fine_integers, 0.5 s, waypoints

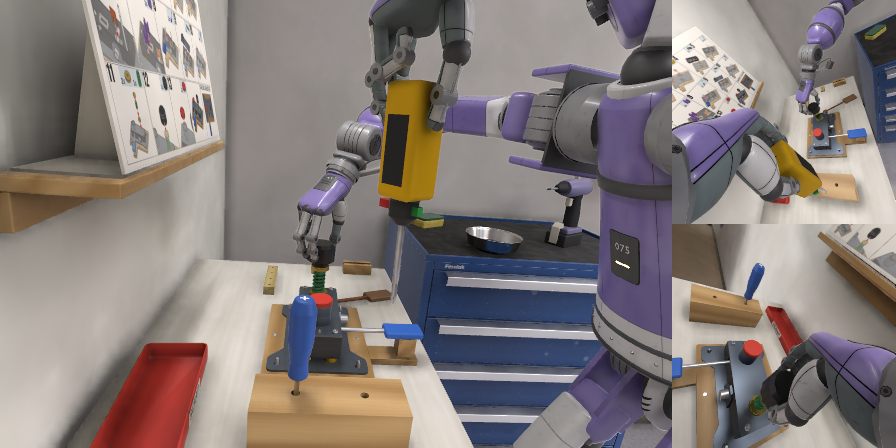R 458 -213 157, 0 -1 -100, 74 68 0, 44, tips 15 16 124, 24 75 125, 6 75 125, -10 41 58. L 425 115 408, -1 2 -100, -44 90 2, 35, tips 16 -20 124, 24 -71 126, 5 -70 125, -10 -43 56. Base. Camera 552 501 403, -16 -95 -26, -99 14 9
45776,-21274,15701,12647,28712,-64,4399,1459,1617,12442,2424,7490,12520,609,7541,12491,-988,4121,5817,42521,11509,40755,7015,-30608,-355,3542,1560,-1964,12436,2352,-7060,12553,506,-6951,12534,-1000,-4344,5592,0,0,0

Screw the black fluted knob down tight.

45781,-21276,15693,23751,20559,-30,2897,1720,3860,12029,2280,6454,12387,600,6473,12231,-990,4255,5601,42483,11507,40904,7017,-30618,-356,2020,1963,-6463,10636,2094,-4628,11681,492,-4983,11670,-999,-4351,5595,-1,0,-1
